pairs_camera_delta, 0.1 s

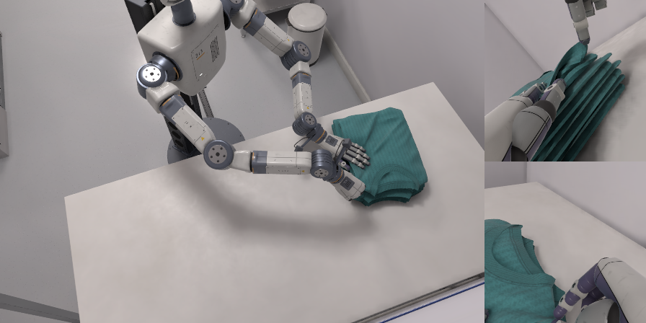R 395 85 1331, 33 14 93, 73 59 -35, 0, tips 16 37 124, 19 52 125, 6 44 67, -10 42 59, -22 40 53. L 387 11 1475, 44 62 65, -73 -17 66, 30, tips 55 -104 74, 27 -144 96, 4 -153 102, -18 -145 98, -40 -123 85. Base. Camera 1333, -4 -46 -89

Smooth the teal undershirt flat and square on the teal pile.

R: position x=+2 y=+2 z=+1 rotation rx=+0.2 ry=+0.0 rz=+0.0 grip=+16 thumb thumb_x=-1 thumb_y=-13 thumb_z=+1 index index_x=-4 index_y=+17 index_z=+0 middle middle_x=+0 middle_y=-1 middle_z=+7 ring ring_x=+0 ring_y=-2 ring_z=+6 little little_x=+1 little_y=+0 little_z=+4 | L: position x=-1 y=+6 z=+14 rotation rx=+1.1 ry=-2.4 rz=+1.1 grip=-15 thumb thumb_x=+0 thumb_y=+0 thumb_z=+0 index index_x=+1 index_y=+8 index_z=+8 middle middle_x=+1 middle_y=+4 middle_z=+5 ring ring_x=+1 ring_y=+3 ring_z=+4 little little_x=+0 little_y=+5 little_z=+5 | base forward=+0 left=+0 turn_left=+0.0
